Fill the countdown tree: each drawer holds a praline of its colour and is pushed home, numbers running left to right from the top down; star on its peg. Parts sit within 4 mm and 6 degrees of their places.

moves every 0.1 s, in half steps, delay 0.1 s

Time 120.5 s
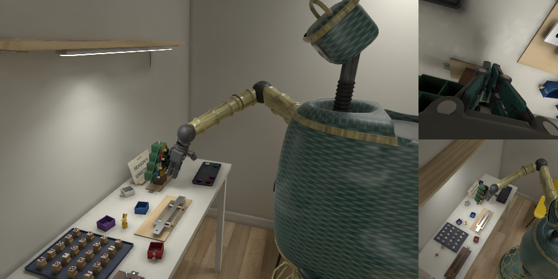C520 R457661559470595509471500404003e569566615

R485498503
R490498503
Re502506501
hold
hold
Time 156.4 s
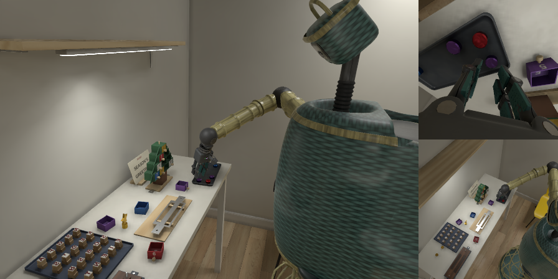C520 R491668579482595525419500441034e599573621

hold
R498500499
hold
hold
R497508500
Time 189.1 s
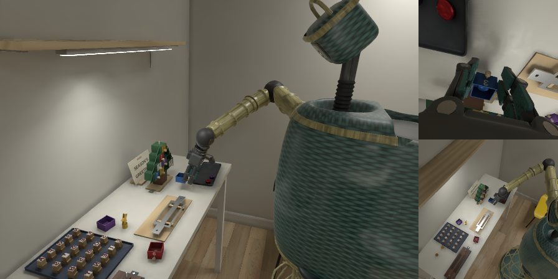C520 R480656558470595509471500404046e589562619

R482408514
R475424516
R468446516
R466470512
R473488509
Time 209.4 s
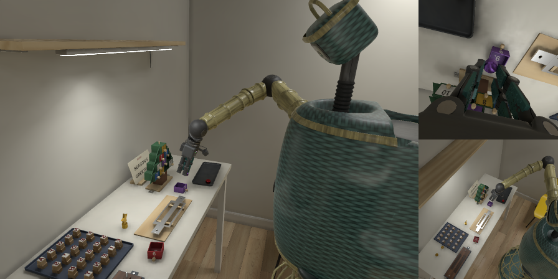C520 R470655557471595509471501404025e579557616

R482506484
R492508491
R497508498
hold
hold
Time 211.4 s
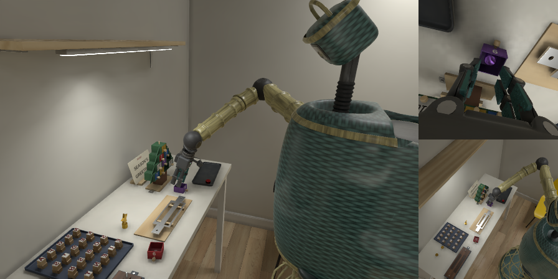C520 R466668556471595509470500405058e570562615

hold
hold
hold
R519512492
R538522486
R547526485
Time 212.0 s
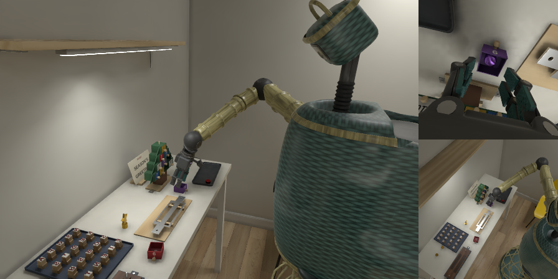C520 R469669555471595509470500405058e572563615

R543524487
R534518488e517518508
R523512493
R514510495
R508506496
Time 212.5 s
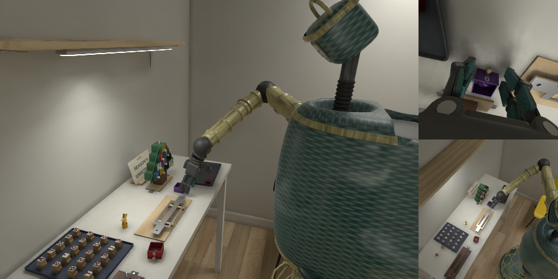C520 R478674552471595509470500405058e576566617

hold
hold
R501500498500498500485
hold
hold
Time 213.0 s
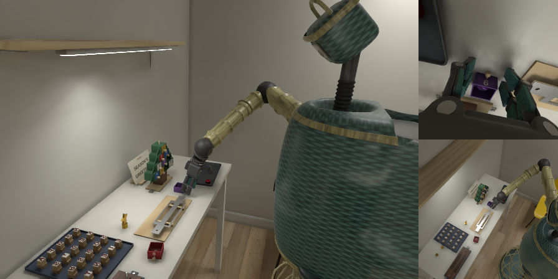C520 R479675552470595509471500404051e577566617

hold
hold
hold
R500476500
R499450502
R500424507
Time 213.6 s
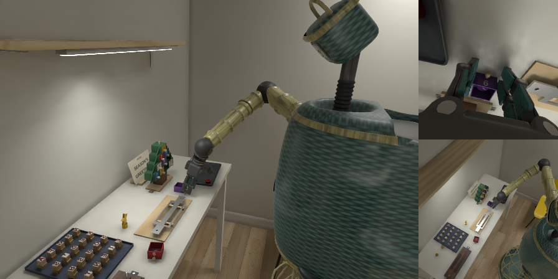C520 R479672552470595509471500404046e579564617

R498410519e543470503
R495430546
R488462569500502500500
R477488566
R470500545
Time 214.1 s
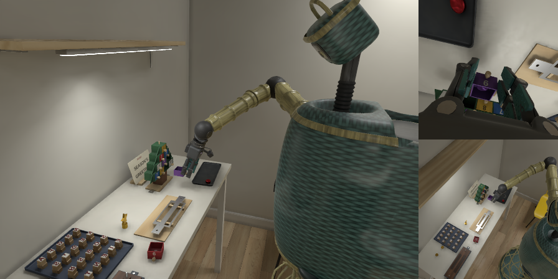C520 R476656565470595509471499404046e589559619

R472502524
R480500510
R486500505
R490500503
hold
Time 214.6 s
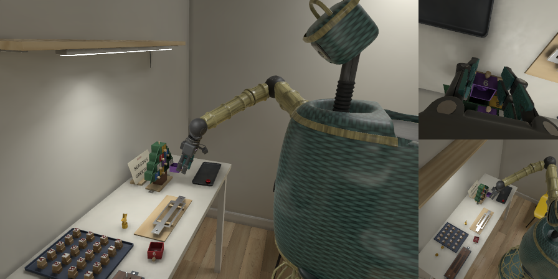C520 R471656569470595509470500405046e586559618

R498498499
Re502506501
hold
hold
R488502503
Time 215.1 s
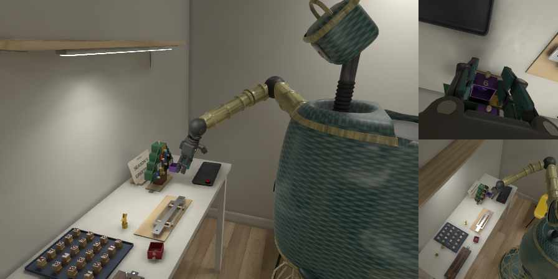C520 R471656569470595509470500404046e586559618

R475504506502500501500
R474504508
R480500507
R486498505
R490498500
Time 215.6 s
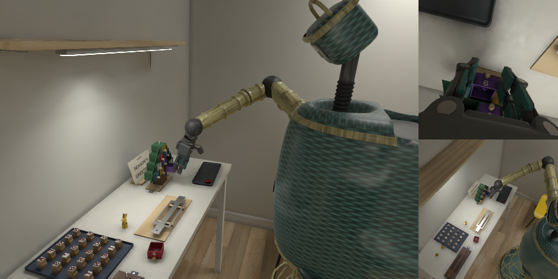C520 R465657571470595510470500404046e582559617

hold
hold
hold
R490500503
R478500506
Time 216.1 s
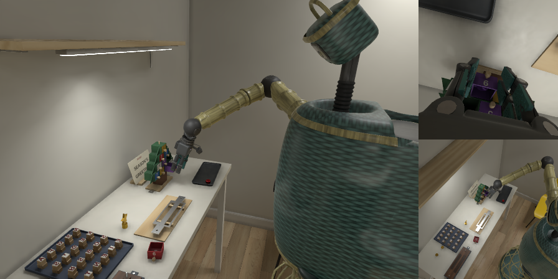C520 R464657571470595510470500404046e580558617

R475500506e484504498
R478500506
R484500505
R486498502
hold
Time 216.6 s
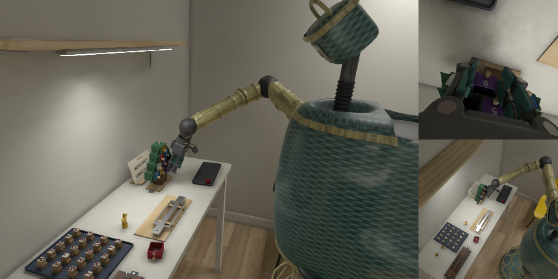C520 R458657573470595510470500404046e576559616

R498498499500500500510
R501498498500500500509
hold
R500500500
hold
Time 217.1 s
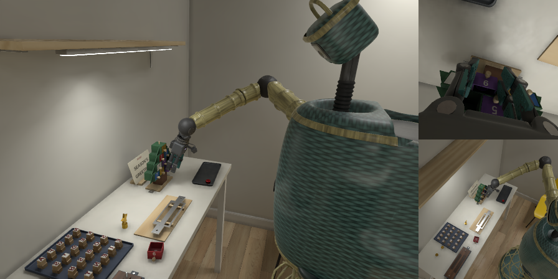C520 R458657573470595510470500404047e576558616

hold
R502500497
R515508494
R527516491
R531518489
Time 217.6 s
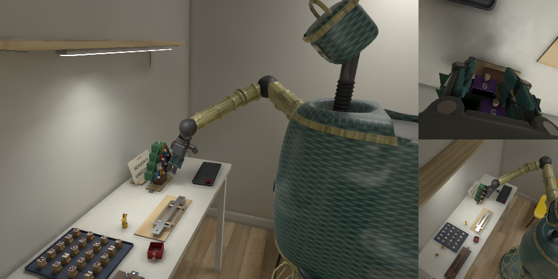C520 R461659572470595510470500405056e578559616

R526514490
R515508494
hold
hold
R500498500498500499460
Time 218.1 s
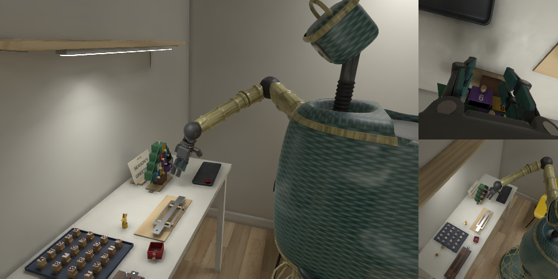C520 R465661571470595510470500404056e580560617

R500498500498500499460
R498500499500500500460
R500500497502500501469
hold
hold
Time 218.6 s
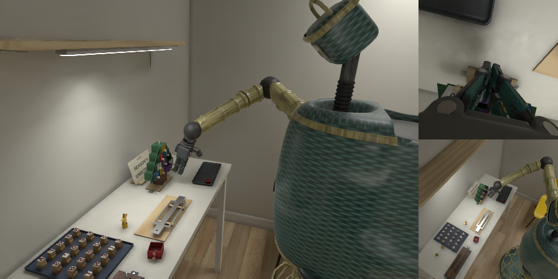C520 R465661571470595510470500404003e580560617

R497498500
R488498503
R478500506e487502497
R476500504e482506497
R479500504
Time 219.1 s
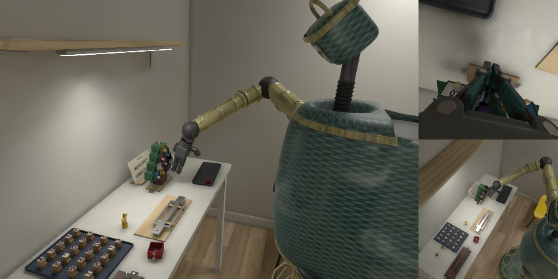C520 R460661572470595509470500404003e577560616

R485498503
R490500503
R494500501
R497500500500500500500
hold
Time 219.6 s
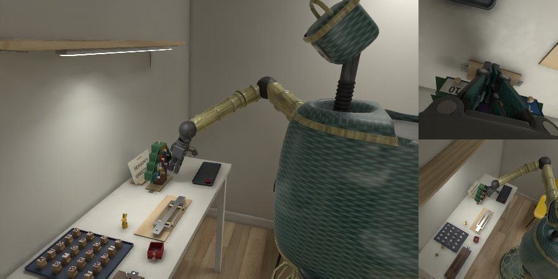C520 R459661573470595509471500404000e575560616

R496498499
R500498497
R516496489500502500500
R535496474500504500500
R541496443500512497500e498496499
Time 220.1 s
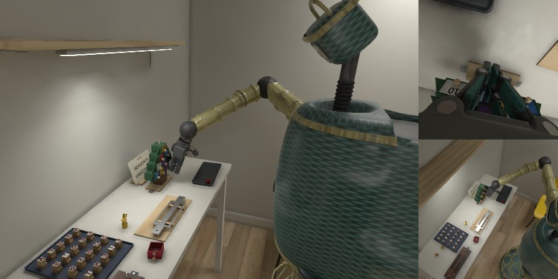C520 R464660569471595510468500405003e577559616

R536496417498522496540e472492491
R521498397498528493540e443484482
R510498392496530492540e419484471
R501500387496532492532e405482462
R497500389495532494500e403488458
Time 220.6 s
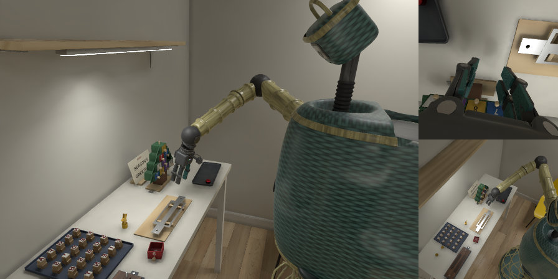C520 R468660544479597514446500416057e561556610

R493500388493532492500e401492452
R490500389493534492500e402492447
R490502389494534495500e406500445
R490500389494532495500e410498440
R490498391492532494500e415502440
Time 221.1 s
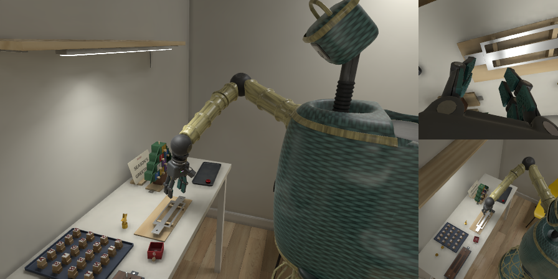C520 R465660514489598514422500437058e534554595

R490500391492532494500e423508443
R490500391492532497500e425506437
R490500391492532497500e429508435
R490500391491532498500e435512437
R490502391491532498500e437514434
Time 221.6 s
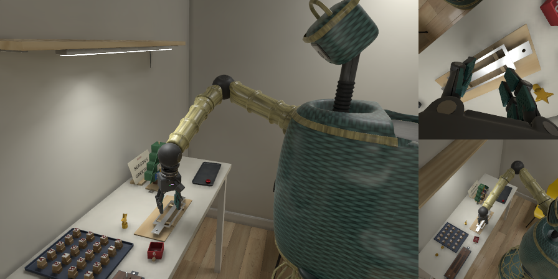C520 R463660484497599510407500464058e513556577

R490502391491532498500e440516434
R490502391491532498500e444518434
R489506396491532498500e448516433
R489508403492530501500e455518437
R494510422493522500500e465518448
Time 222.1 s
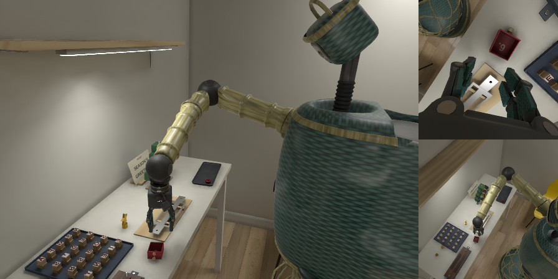C520 R460661455500600503400501494058e498560558

R494510445494516501500e477516465
R497512465496510502500
R499512482497506500500
R499510492
R500510497
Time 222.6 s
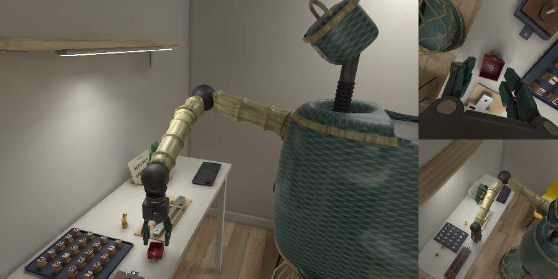C520 R459665446501600500400501503058e494564552

hold
hold
hold
R494514501
R489530501e496518499
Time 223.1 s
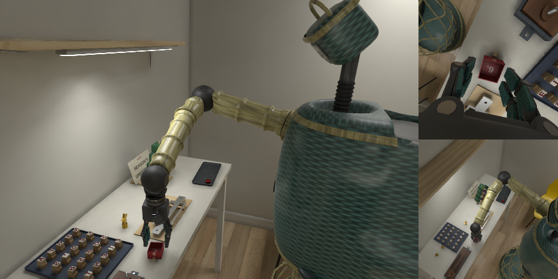C520 R458666446501600500400501503058e493564552

R492534501e494528498
R496530502
R502524501
R502516501
R500510500
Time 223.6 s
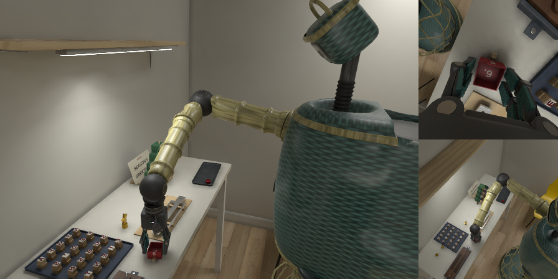C520 R457674447501600500400501503058e492569551

R498506499
hold
R500500500
R500500500499500502485
hold
hold
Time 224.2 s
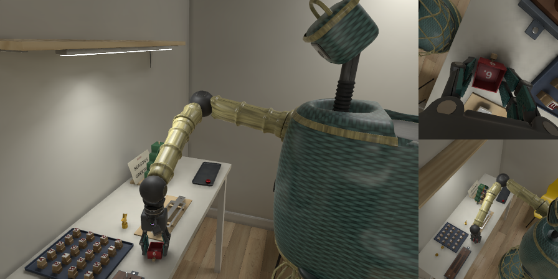C520 R457675446500600500400500503049e492570551

R501500498
hold
R500500500500500500495
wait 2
R502480501e503490502
R502456507e510476513
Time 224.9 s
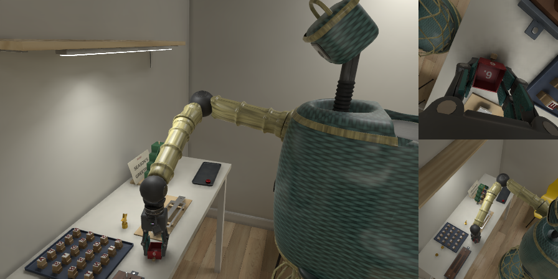C520 R457673447500600500400500503047e493569551

R504436524500492500500e520462526
R507428546501484498500e533458546
R511438571501476498500e545464563
R513456588500468500500e555474576
R514472599500464500500e564484584
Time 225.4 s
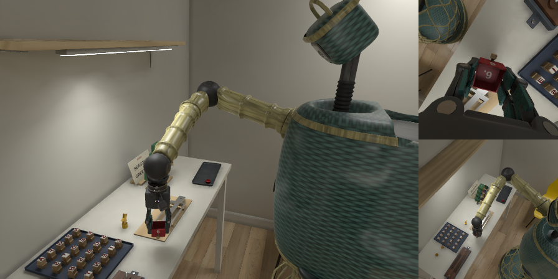C520 R459657461499600500401499485047e503559566

R515482602501466498500e565494580
R515492605501466498500e567498577
R515498605503464500500e568502572
R513498604503464500500e570500569
R515500602501464498500e573504566
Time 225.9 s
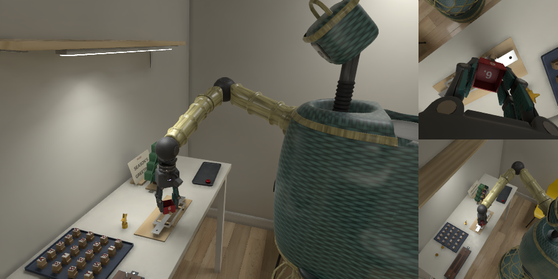C520 R464655490500600500412500453047e522559587

R516500603500464500500e578508565
R516500603500464500500e579510561
R515498602503464500500e577506554
R515500602503464500500e578508550
R515502602501464498500e577506544
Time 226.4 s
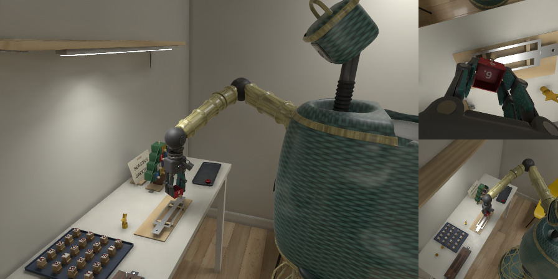C520 R468655518500600500433500426047e545561604

R515502602501464498500e577508541
R515502602502464501500e578510537
R515508602502464501500e573516533
R514518599501466498500e568516530
R513530591501468498500e556520523
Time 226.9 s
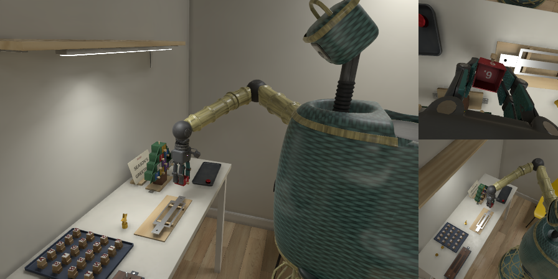C520 R472657547500600499462499408047e565565614

R507548556502480501500e530524513
R501562521502492501500e504524505
R500558500e486526499
R500542497
R501530498
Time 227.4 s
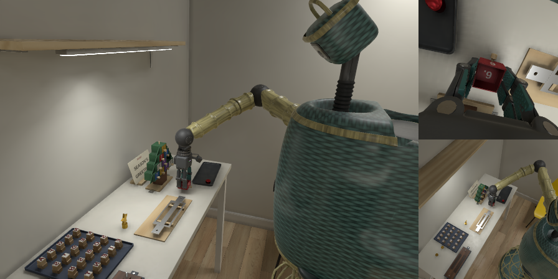C520 R473671554500600500471500404047e567571615

R501522498
R500514497
R500508497
hold
R498500499500500500511
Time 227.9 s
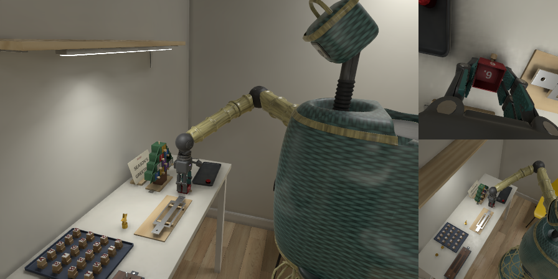C520 R473675554500600500471500404047e567572615

hold
R501500498
hold
hold
hold
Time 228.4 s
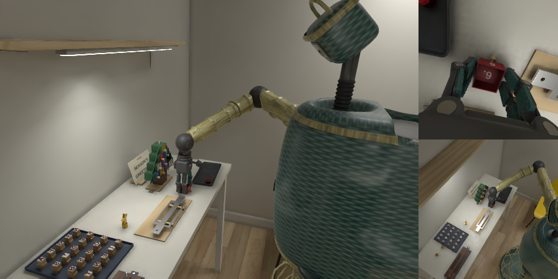C520 R473675554500600500471500404058e566572615

R502476501
R508452506500496503500e528482506
R529436522503486510500e563486516
R554436539503478515476e609492526
R570452554504470521500e639488526
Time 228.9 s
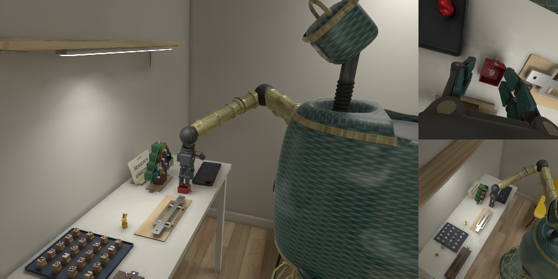C520 R479663559493600501480500402058e581569619

R578476560504466524500e648486518
R579494561503464525500e658490511
R580510557500464523500e657510502
R561526542499472517500e618520498
R536536528499484512500e571524497
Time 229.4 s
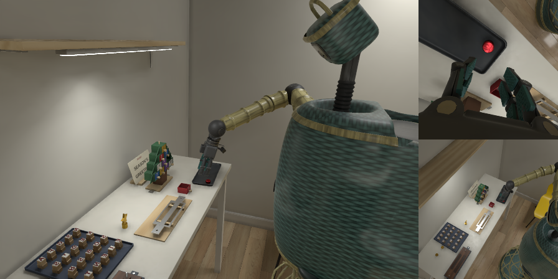C520 R499662573471596497511500401039e620570621

R515536514
R508526503500498500500
R503516500
R501510498
hold
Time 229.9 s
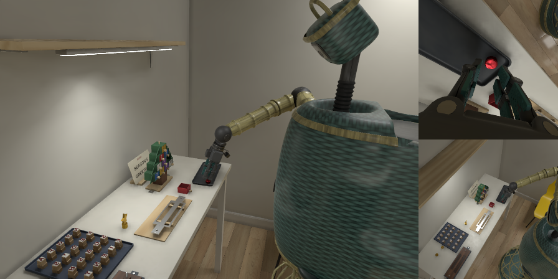C520 R502669575469595495514500401034e624572621

hold
R498498499
hold
R498500499
R497508498
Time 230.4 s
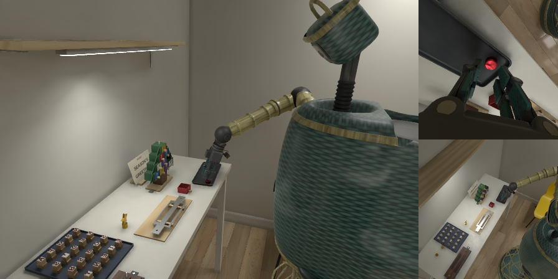C520 R502669575469595495514500401034e623572621

R495516494
R495516496502502501500
R497512498
R498508499500500500500
R498506499
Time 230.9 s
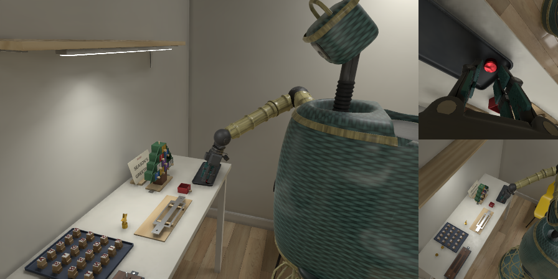C520 R501673575469595496514500401034e620572621

hold
R498500499
R498498499500500500489
hold
hold
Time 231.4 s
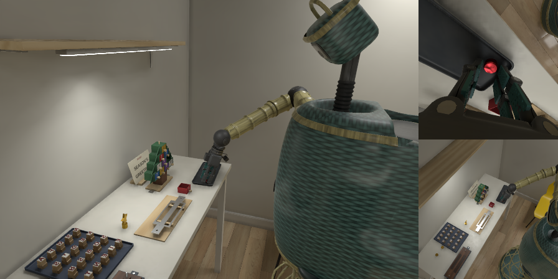C520 R500673575469595496514500401026e619572621

hold
R501500498
hold
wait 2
R498478499
R495452496500502500500
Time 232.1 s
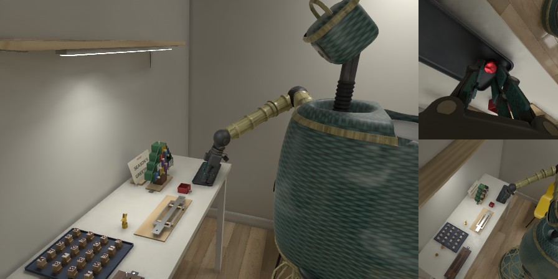C520 R500672575469595496514500401025e620572621

R483428487500508500500
R466420472500516500500
R443434456500524500500
R426458443500532500500e386444493
R419480438500536500500e369446487
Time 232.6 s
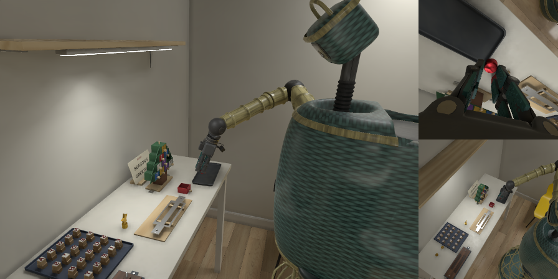C520 R489655566469595501495500400025e606560620

R424496441500534500500e371456481
R438502452500528500500e392470480
R456508466500520500500e422486483
R473508476499512502500
R481510485499508502500
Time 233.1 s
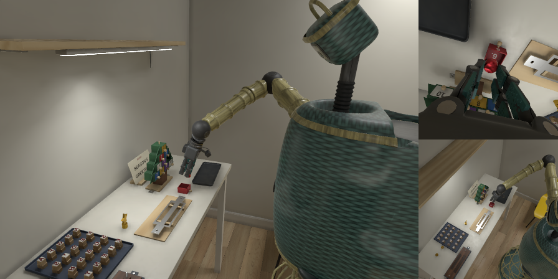C520 R474655555471595509472500404025e580553615

R490508493
R497508498
R501504498
hold
hold
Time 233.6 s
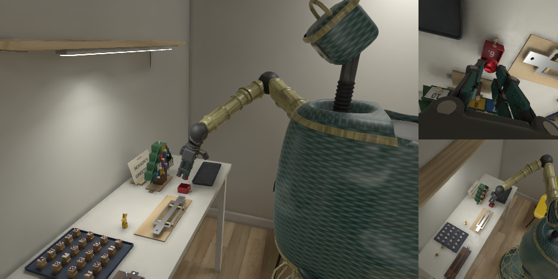C520 R473657554470595509471500404025e577553615

R500500500
R500502500
R496516502
R490530503500502500500
R489536501
R493534500
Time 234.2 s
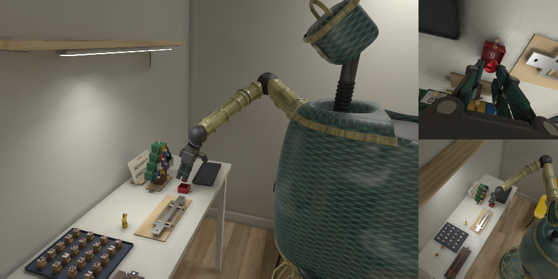C520 R471663555471595509470500405025e574555614

R498526499
R500516500
R500510500
R501508498e499510502
Re499510502
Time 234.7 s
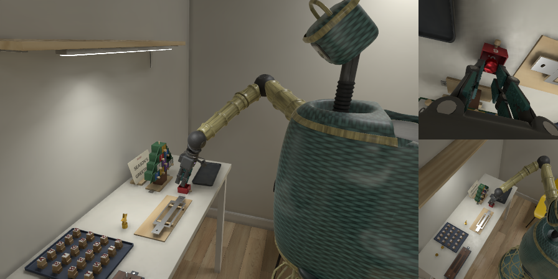C520 R471668555471595509470500405025e572557614

R500500500500500500503
hold
R500500497500500500532
hold
hold
